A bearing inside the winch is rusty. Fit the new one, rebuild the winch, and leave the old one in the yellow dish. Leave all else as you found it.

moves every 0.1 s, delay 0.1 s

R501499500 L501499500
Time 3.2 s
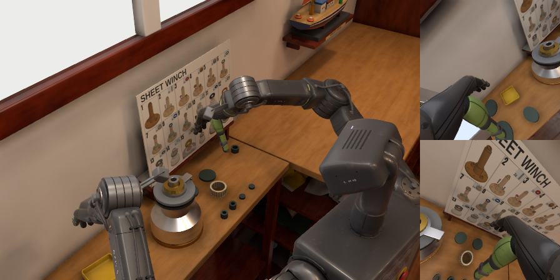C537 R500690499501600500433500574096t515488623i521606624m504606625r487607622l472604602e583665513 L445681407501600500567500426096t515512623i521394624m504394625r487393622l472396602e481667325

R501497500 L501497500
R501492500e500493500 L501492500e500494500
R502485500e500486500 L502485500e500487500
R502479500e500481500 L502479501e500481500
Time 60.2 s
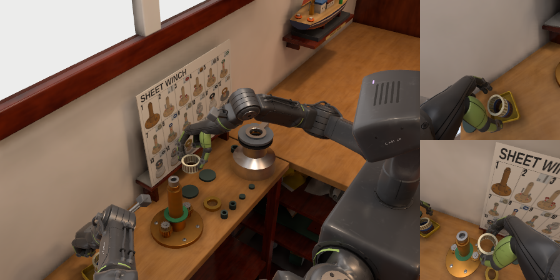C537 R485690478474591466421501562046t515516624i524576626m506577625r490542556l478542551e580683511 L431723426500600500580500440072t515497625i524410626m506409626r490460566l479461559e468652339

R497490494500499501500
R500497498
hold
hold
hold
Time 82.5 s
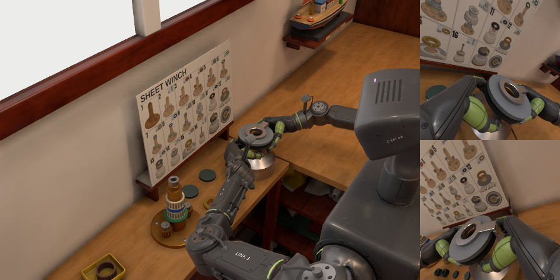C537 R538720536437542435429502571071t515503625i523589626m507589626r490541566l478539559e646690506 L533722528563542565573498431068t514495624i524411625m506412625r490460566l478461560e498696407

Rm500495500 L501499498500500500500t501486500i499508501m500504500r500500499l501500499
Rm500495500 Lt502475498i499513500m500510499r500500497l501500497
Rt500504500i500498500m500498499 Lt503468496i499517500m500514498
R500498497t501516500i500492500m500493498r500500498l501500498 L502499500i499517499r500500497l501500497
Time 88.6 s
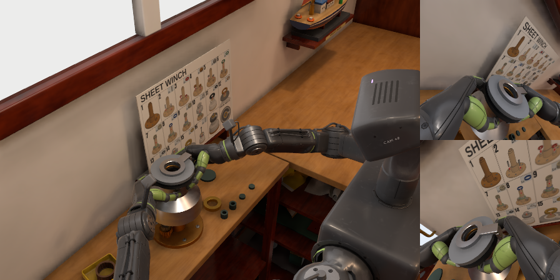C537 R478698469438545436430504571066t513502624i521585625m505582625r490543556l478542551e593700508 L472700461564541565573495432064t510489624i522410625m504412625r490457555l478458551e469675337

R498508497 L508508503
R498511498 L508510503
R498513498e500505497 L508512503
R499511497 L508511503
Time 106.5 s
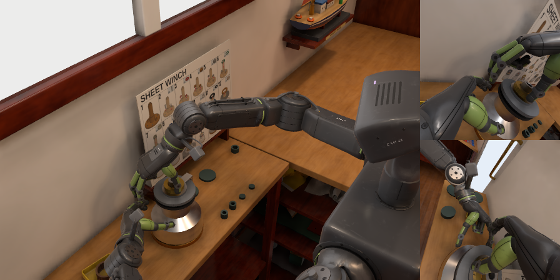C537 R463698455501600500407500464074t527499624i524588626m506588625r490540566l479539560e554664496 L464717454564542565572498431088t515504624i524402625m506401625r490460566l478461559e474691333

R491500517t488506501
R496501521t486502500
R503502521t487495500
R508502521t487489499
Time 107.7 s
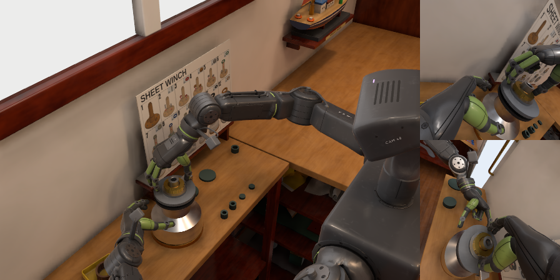C537 R474699465499600500407499464069t514504624i524588626m506588625r490540566l479539560e563666504 L464717454564542565572498431088t515504624i524402625m506401625r490460566l478461559e474691333

hold
hold
hold
hold
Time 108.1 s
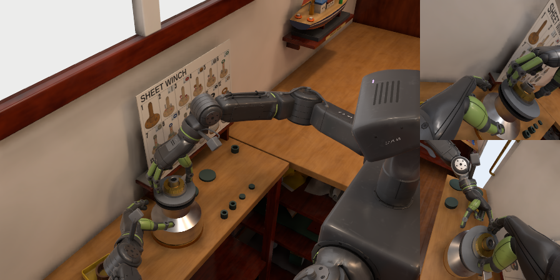C537 R474699464500600500407500464068t515505624i524588626m506588625r490540566l479539560e564666505 L464717454564542565572498431088t515504624i524402625m506401625r490460566l478461559e474691333

R502498500
R502498500
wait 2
R501499500500501500500t500506500i500496500m500495500
R500499500
R500499499500501500500t500505500i500496500m500495500
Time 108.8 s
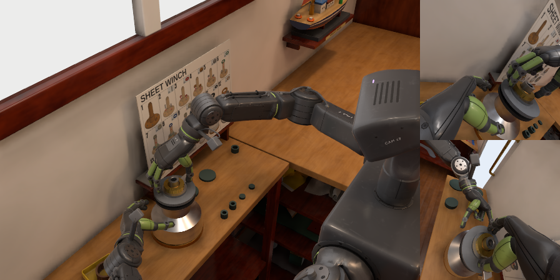C537 R474698464500600500407500464066t515506624i524587626m506587625r490540566l479539560e564666505 L464717454564542565572498431088t515504624i524402625m506401625r490460566l478461559e474691333

R501499500500502500500t500505500i500496500m500495500
Ri500496500m500495500
R501498500500502500500t500499500i500495500m500495500
Ri500495500m500495500
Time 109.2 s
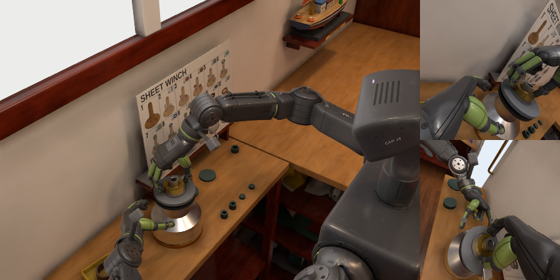C537 R474699464500600500406500466054t515512624i524582626m506580625r490540566l479539560e564666504 L464717454564542565572498431088t515504624i524402625m506401625r490460566l478461559e474691333

R501499500500501501500i500495500m500495500
R502499500500502501500i500494500m500495500
R502499500500502500500i500494500m500495500
Ri500494500m500500499
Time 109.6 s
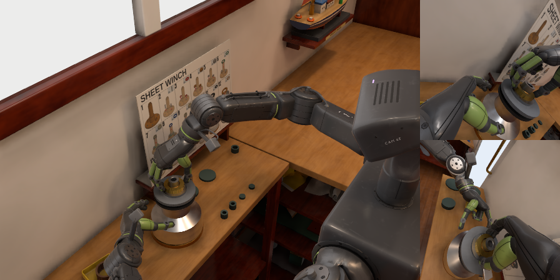C537 R474698464500600500405500469050t515510624i524575626m506574625r490540566l479539560e564666505 L464717454564542565572498431088t515504624i524402625m506401625r490460566l478461559e474691333

R502499500500502500500t501511500i499495499m500495499r500500499l500500499
R502499501500505500500t502523497i499491497m500490497r500500497l500500497
R502499501500509500500t503531494i498486496m499486495l501500497
R502499501500513500500r500500497
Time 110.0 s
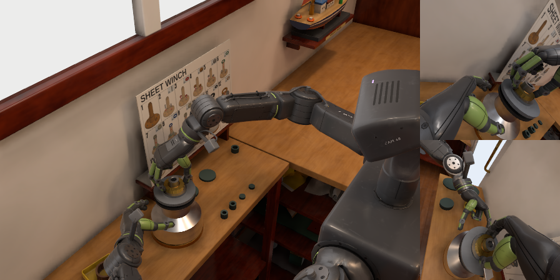C537 R473698464500600500404500473047t514512624i524573625m506573625r490540565l479539558e564665505 L464717454564542565572498431088t515504624i524402625m506401625r490460566l478461559e474691333

R501499501500517501500t503530494i498484497m499485496r500500497l501501497
R501498501501519501500
R501498500501519500500t502530494r500500497l500500498
R501498500500519500500i498484496m500485495r500500497l500500498
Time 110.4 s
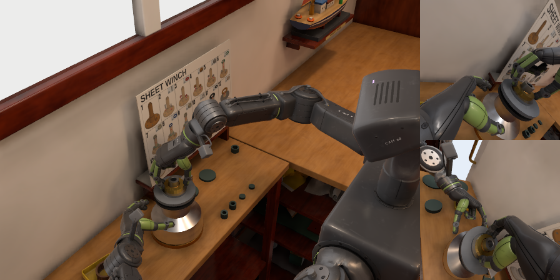C537 R474698464500600500400500497045t515513624i524573626m506572625r490540561l479540555e563664504 L464717454564542565572498431088t515504624i524402625m506401625r490460566l478461559e474691333

R502498501500518501500
R502498501500518501500e493494495
R501498500500519500500r499501498l500501498
R502498500500519500500
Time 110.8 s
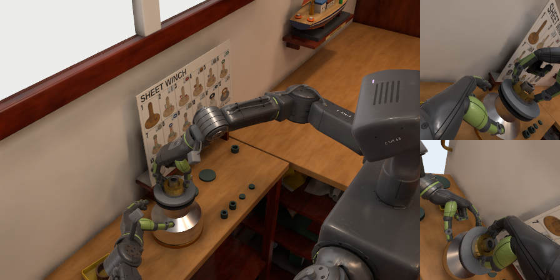C537 R474699465500600500403500525045t514512624i524573626m506572625r491540558l479540553e561662502 L464717454564542565572498431088t515504624i524402625m506401625r490460566l478461559e474691333

R502498500501519500500
R502497500501518500500r500502499l500501499
R502497500500518501500
R502497500500519501500
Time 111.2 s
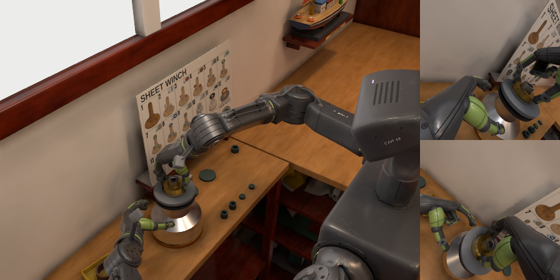C537 R474699465501600500414500551045t514512624i524573626m506572625r490541556l478541551e556661498 L464717454564542565572498431088t515504624i524402625m506401625r490460566l478461559e474691333

R502497499501519500500e488494487
R502497499501518500500
R502497499500518501500
R502497499500519501500
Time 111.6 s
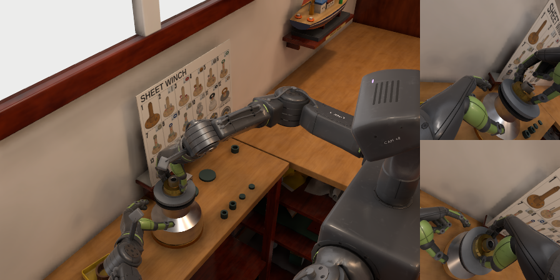C537 R474699465500600500432500573045t513513624i524573626m506573626r490543556l478542551e552659494 L464717454564542565572498431088t515504624i524402625m506401625r490460566l478461559e474691333

R502497499500519500500e489491485
R502496499500518500500e491482486
R502496499501518501500e491480485
R502496499501518501500e490481483
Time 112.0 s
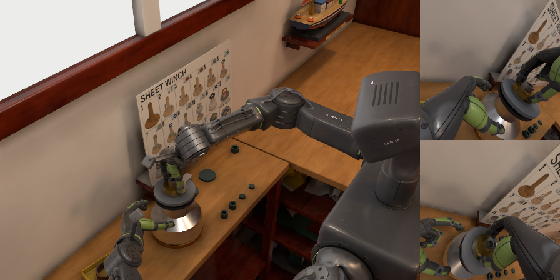C537 R474699465500600500456501590045t513513624i524573626m506573626r490543556l478542551e547656488 L464718454564542565572498431088t515504624i524402625m506401625r490460566l478461559e474691333

R502496499500518500500e491482482
R502496498500518500500t505530493e491486481
R502495498500517501500e491493483
R501495498500511501500e494496488
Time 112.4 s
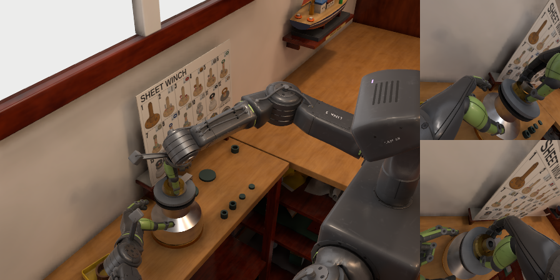C537 R474699465501600500483500598045t513513624i524573626m506573626r490543556l478542551e544649481 L464717454564542565572498431088t515504624i524402625m506401625r490460566l478461559e474691333

hold
hold
R501495498500499500500t503522496i499487497m500487496
R501496497500498500500t501508500i500496500m500496499
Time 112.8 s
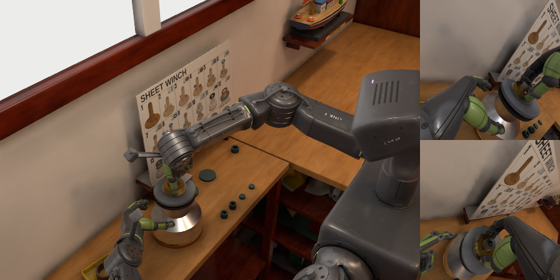C537 R474699465500600500493500600045t514513624i524574626m506573626r490543556l478542551e542648479 L464717454564542565572498431088t515504624i524402625m506401625r490460566l478461559e474691333

Rt500499500i500501500m500501500
R501496498500495500500t500496500i500503500m500503500
R500497498500482500500t500495499i499504499m500504499
R500499500499468500500t501493500i499509499m500510499r500500503l500499503
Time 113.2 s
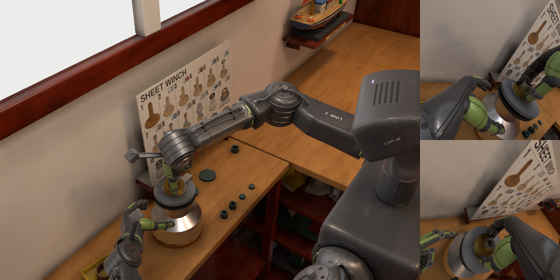C537 R474698464500600501486500599052t514511624i524578626m506578627r490543556l478542551e543647479 L464717454564542565572498431088t515504624i524402625m506401625r490460566l478461559e474691333

R501500501499462500500t501498500i499509499m501509498r500499504
R502500502499460500500i500504500m501505499r500498507l501498506
R502500501500460500500m501500500r500499504l500499503e524501529
R501500501500460500500t500502500m500498500r500501503
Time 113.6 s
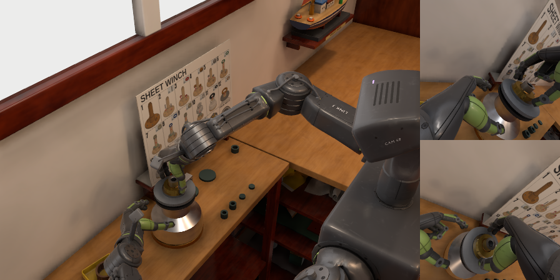C537 R474699464500600500434500575063t515508624i523586625m506587625r490541562l478540555e551647491 L464717454564542565572498431088t515504624i524402625m506401625r490460566l478461559e474691333

R501499500499459499500i500499500m500498500r500500502l500500502
R501500500499459499500e521509521
R501500501499460500500r500500502
R502500501499460500500r500500502l501500502
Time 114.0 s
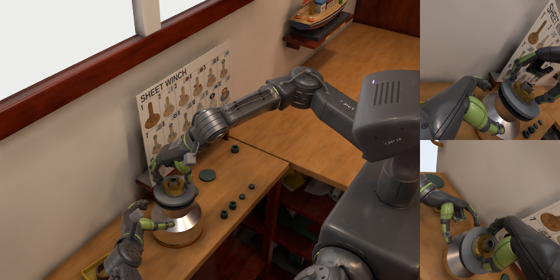C537 R474698464500600500402500522060t515509624i523585625m507585625r490541564l478539558e561649501 L464717454564542565572498431088t515504624i524402625m506401625r490460566l478461559e474691333

R502500501499459500500r500499501
R502499500500462500500r500499501
R501499500500477500500
R501499500500492500500
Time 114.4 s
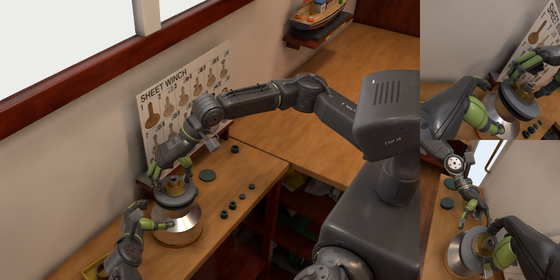C537 R474698464500600500406500467060t515509624i523585625m507584625r490540566l479539559e565656506 L464717454564542565572498431088t515504624i524402625m506401625r490460566l478461559e474691333

R502500500500498500500
R502499500
hold
Rt500506500i500495500m500495500
R501499500500501500500
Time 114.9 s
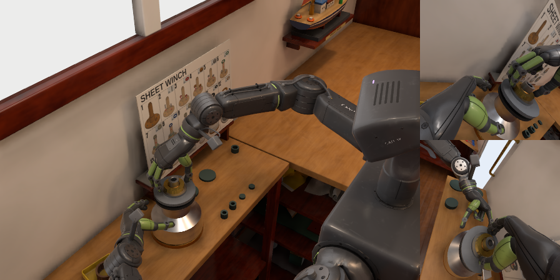C537 R474698464500600500407500464060t515509624i523585625m507584625r490540566l479539559e565657506 L464717454564542565572498431088t515504624i524402625m506401625r490460566l478461559e474691333

R500499500500502500500i500495500m500495500
Rt500499500i500495500m500495500
R500499499500502500500i500495500m500495500
Ri500495500m500495500
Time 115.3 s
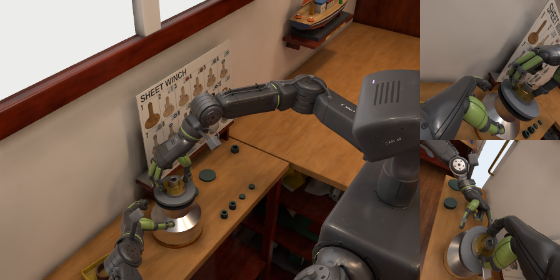C537 R474698464500600500406500465051t515512624i523578625m506578625r490540566l479539559e565657505 L464717454564542565572498431088t515504624i524402625m506401625r490460566l478461559e474691333

R501499500500501500500i500495500m500495500
R502499500500502500500i501500500m500501500
R502499500500503500500t501513499i500496499m500497499r500500499l500500499
R502499501500506500500t502524497i499491498m499491497r500500497l500500497e501494500
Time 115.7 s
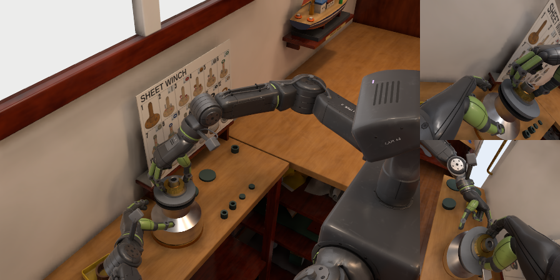C537 R473698464500600500405500468050t514510624i524575626m507574625r490540566l479539559e565656505 L464717454564542565572498431088t515504624i524402625m506401625r490460566l478461559e474691333

R502499501500511501500t503531494i498486497m499486496
R501499501501515501500r500500497l501500497
R501499501501517500500t504530494i498484497m500485496r500500497l501501498
R500498501500518500500m500486496r500500497l501501498
